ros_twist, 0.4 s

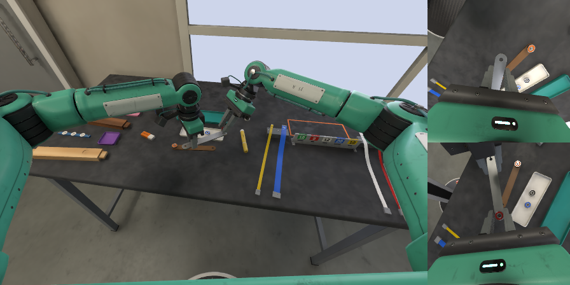R 633 -56 112, -24 50 -83, 91 42 -1, 21. L 579 59 91, 0 0 -100, 91 42 0, 24. Camera 137 -3 564, 68 -2 -73, -3 -100 0

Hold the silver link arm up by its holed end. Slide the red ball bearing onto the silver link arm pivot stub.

right_twist: {linear: {x: -0.002, y: 0.000, z: -0.005}, angular: {x: 0.00, y: 0.00, z: 0.00}}
right_gripper: {position: 0.000}
left_twist: {linear: {x: 0.000, y: 0.000, z: 0.000}, angular: {x: -0.01, y: -0.01, z: -0.02}}
left_gripper: {position: 0.000}
